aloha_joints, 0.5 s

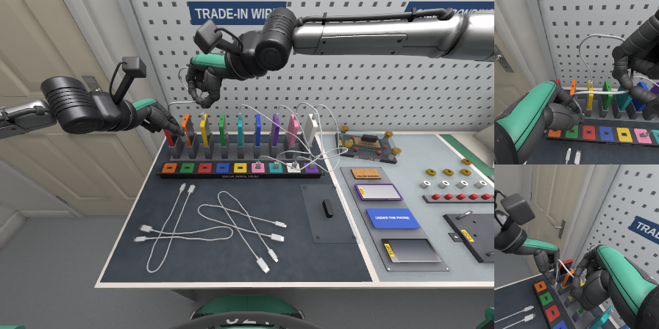R joints 114 30 -102 102 83 -29 50, 500 116 279, 2 45 -89, 75 59 31, 0, tips 17 38 107, 19 51 108, 7 45 63, -10 43 56, -22 42 51. L joints 100 75 -97 128 54 -51 99, 503 179 199, 21 -53 -82, -93 -36 -1, 0, tips 15 -39 125, 17 -53 126, 6 -44 67, -10 -41 60, -22 -40 54. Torso joints 286. Base. Head 0 43. Camera 118 0 490, 67 0 -74, 0 -100 0
[1.742, 1.317, -1.690, 2.230, 0.942, -0.882, 1.726, 0.00, 0.015, -0.039, 0.125, 0.017, -0.053, 0.126, 0.006, -0.044, 0.067, -0.010, -0.041, 0.060, -0.022, -0.040, 0.054, 1.991, 0.517, -1.784, 1.781, 1.446, -0.501, 0.876, 0.00, 0.017, 0.038, 0.107, 0.019, 0.051, 0.108, 0.007, 0.045, 0.063, -0.010, 0.043, 0.056, -0.022, 0.042, 0.051, 0.286, 0.000, 0.000, 0.000, -0.001, 0.756]

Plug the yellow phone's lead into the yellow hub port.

[1.675, 1.140, -1.749, 2.141, 0.926, -0.778, 1.717, 0.00, 0.016, -0.048, 0.123, 0.018, -0.044, 0.123, 0.006, -0.044, 0.067, -0.010, -0.041, 0.059, -0.021, -0.040, 0.054, 1.853, 0.807, -1.888, 1.935, 1.541, -0.269, 0.426, 0.00, 0.018, 0.045, 0.103, 0.020, 0.045, 0.104, 0.006, 0.045, 0.063, -0.010, 0.043, 0.056, -0.022, 0.042, 0.051, 0.285, 0.000, 0.000, 0.000, 0.000, 0.755]
